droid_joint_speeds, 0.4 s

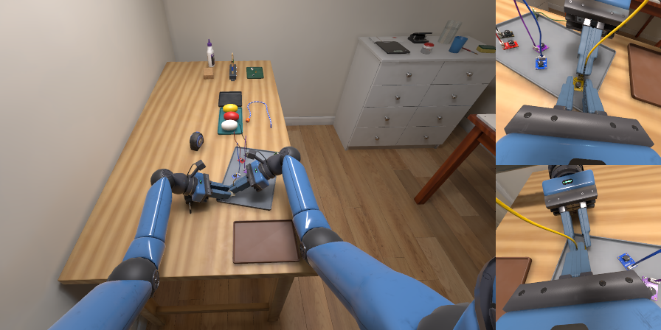R joints 4 36 59 57 -95 92, 643 -65 40, 1 84 -54, 100 0 1, 1. L joints -6 37 53 60 -83 93, 646 -34 23, 2 -87 -50, -100 -3 0, 21. Torso joints 580. Camera 110 -15 707, 69 -13 -72, -18 -98 0

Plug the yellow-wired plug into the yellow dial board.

[0.00, 0.00, -0.02, 0.00, 0.01, -0.02, 1.00, 0.00, 0.00, 0.00, 0.00, 0.00, 0.00, 1.00, 0.000]
